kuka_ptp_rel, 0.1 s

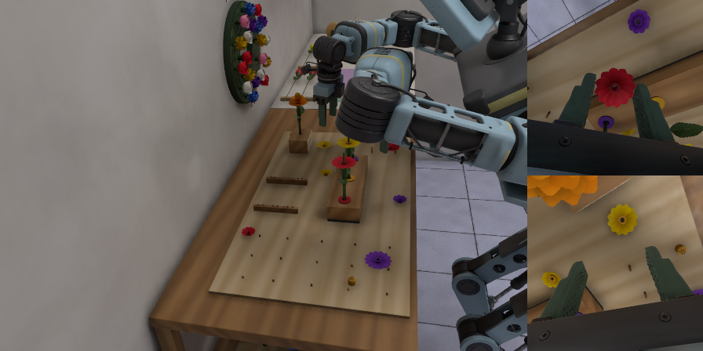R joints 129 43 -93 98 92 -92 -109, 545 -226 927, 6 -4 -100, -27 -96 2, 64. L joints 138 10 -93 114 -74 83 -116, 353 -28 949, 0 -1 -100, 63 78 0, 41. Torso joints 355. Base. Camera 332 1062 1545, 28 -80 -53, -96 -26 -10

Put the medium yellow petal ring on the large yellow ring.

R: PTP_REL {A1 -1.89, A2 0.12, A3 -0.74, A4 -0.55, A5 -2.42, A6 1.82, A7 2.92}
L: PTP_REL {A1 1.12, A2 2.33, A3 1.08, A4 -1.29, A5 1.45, A6 2.01, A7 -0.48}
L: GRIP(41.1)
